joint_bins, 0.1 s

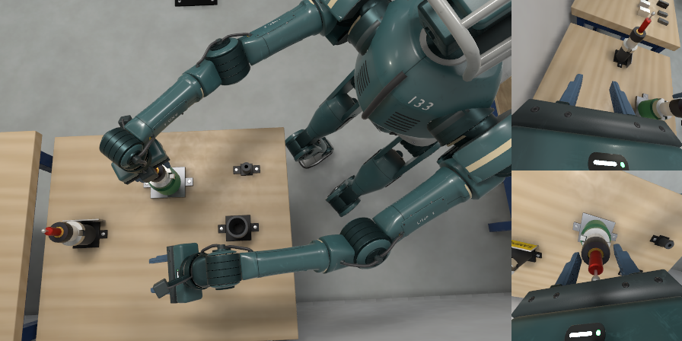R joints 84 11 -50 34 -127 106 111, 639 -207 160, -2 -1 -100, -100 8 1, 60. L joints 76 1 -43 43 -135 58 1, 754 13 209, 67 -37 -64, -48 -88 1, 50. Torso joints 367. Base. Camera 548 103 999, -13 -19 -97, -81 59 0

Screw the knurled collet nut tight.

129 129 124 128 132 127 87 138 128 128 128 128 128 128 128 117 128 128 128 128
